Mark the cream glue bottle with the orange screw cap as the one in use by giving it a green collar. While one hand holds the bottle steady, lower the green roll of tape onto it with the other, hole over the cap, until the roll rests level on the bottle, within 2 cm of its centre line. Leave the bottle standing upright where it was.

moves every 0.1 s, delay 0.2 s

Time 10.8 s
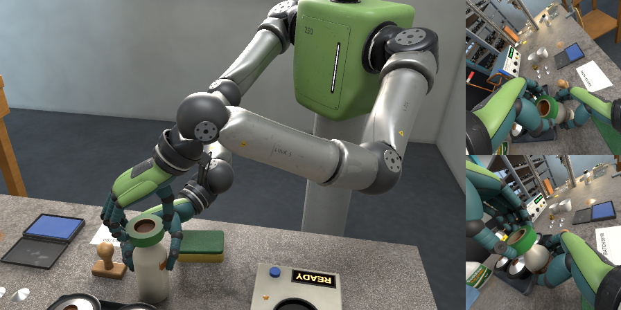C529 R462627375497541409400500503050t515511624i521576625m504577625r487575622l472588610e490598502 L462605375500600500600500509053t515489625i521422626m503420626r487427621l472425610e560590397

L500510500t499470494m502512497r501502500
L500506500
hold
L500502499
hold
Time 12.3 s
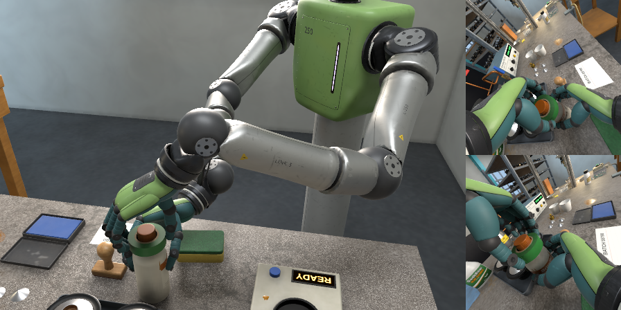C529 R462627375497541409400500503050t515511624i521576625m504577625r487575622l472588610e490598502 L462610375500600500600500509061t515493625i521418626m505416625r488422622l472421610e561592398

Ll501496499
Rt501515499i500492499m500495499r500498500 L500496500t500505500i500494500m499494500r500493500l500492497
Rt499500500i500499500m500499500r500499500l500501500 L500488500m499493500r500493500l499492497
Rt500499500i500501500m500501500r500501500 L504477500
Rt500499500i500502500m500502500r500502500l500502499 L510465500
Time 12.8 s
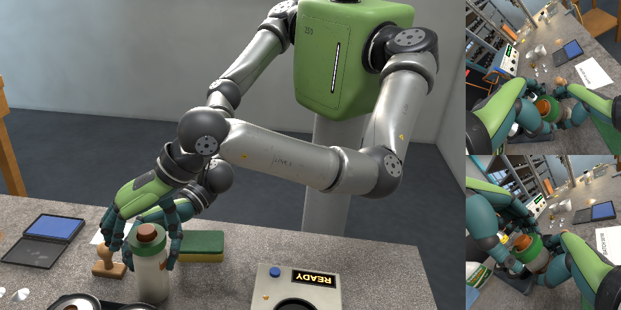C529 R462627375497541409400500503051t515510625i521576626m504577625r487575622l472588610e490598502 L462609375500600500600500509078t515500625i521407626m504407626r488407622l473407608e561592398

Rt500499500i500502500m500503500r500503500l500502499 L518461499
Rt500498500i500503500m500503500r500503500l500503499 L528465499
Rt500494500i500510500m500509500r500511500l500507498 L534476498
Rt500490500i500515500m500513500r500516500l500511495 L535485498
Rt500486500i500517500m500517500r500519500l500509496 L529493498
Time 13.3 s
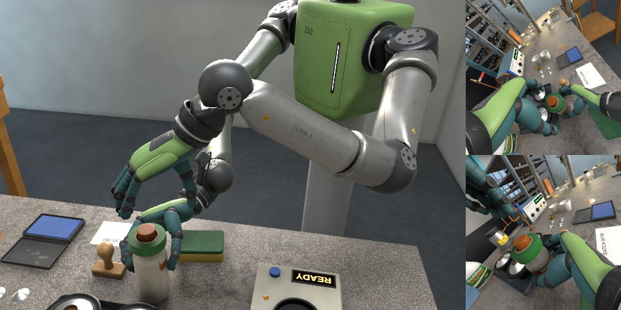C529 R462627375498541409400500503058t515507625i521580626m504581626r487579622l472591608e490598502 L471591375500600500600500509084t515503625i522404626m504404625r488403622l472403606e564587394

Rt500491500i500512500 L519497499
R500499503l499507497 L510499500
R500496507
R500491516l500502499
R501485526l500499500e473503527
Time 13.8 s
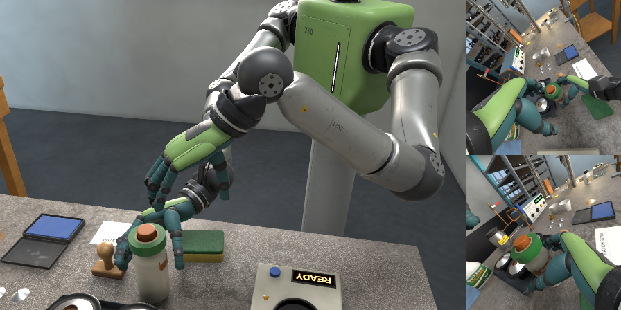C529 R462627376497541409400500503090t515494625i521599626m504599626r487599622l472602604e489598503 L483588375500600500600500509084t515503625i522404626m504404625r488403622l472403606e574588390

R501480533l500499501e470500532 L500500500
R502477533l500498501e470495531
R502477530l500497502e475492527
R501479526l500498501e480493523
R501483520e486495517
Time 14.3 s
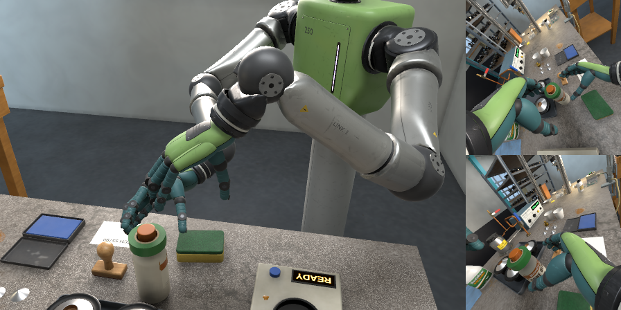C529 R463617391497541409400500503090t515494625i521599626m504599626r487599622l472601604e476598516 L483588375500600500600500509084t515503625i522404626m504404625r488403622l472403606e574588390

R501488512
R500494506
hold
hold
R500500500
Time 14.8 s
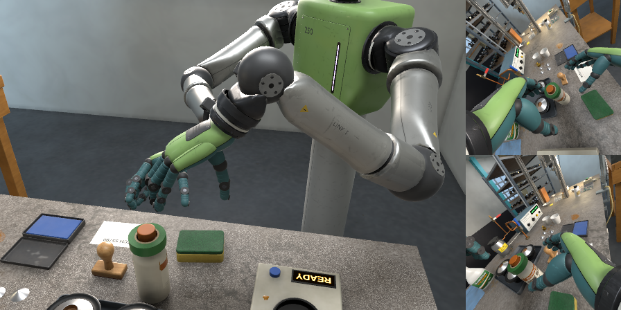C529 R463610399498541409400500503090t515494625i521599626m504599626r487599622l473597606e469596524 L483588375500600500600500509084t515503625i522404626m504404625r488403622l472403606e574588390

hold
hold
hold
hold
hold
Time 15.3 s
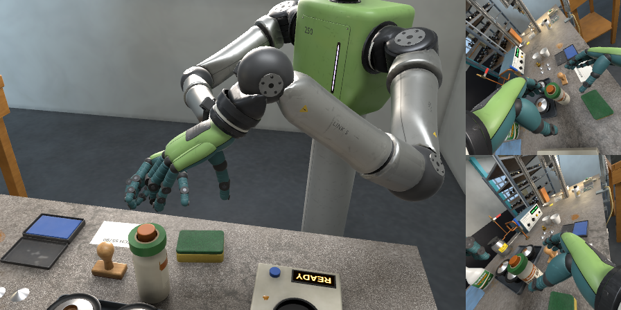C529 R463610399498541409400500503090t515494625i521599626m504599626r487599622l473597606e469596524 L483588375500600500600500509084t515503625i522404626m504404625r488403622l472403606e574588390

hold
hold
hold
hold
hold
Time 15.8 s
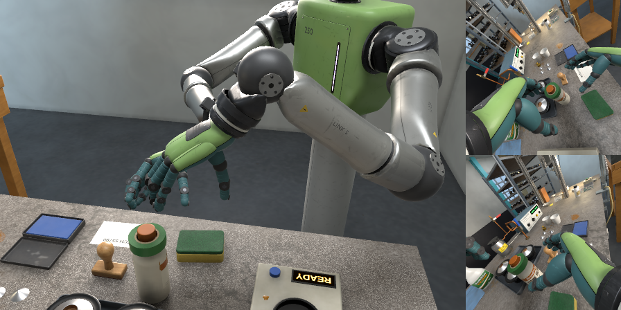C529 R463610399498541409400500503090t515494625i521599626m504599626r487599622l473597606e469596524 L483588375500600500600500509084t515503625i522404626m504404625r488403622l472403606e574588390

done
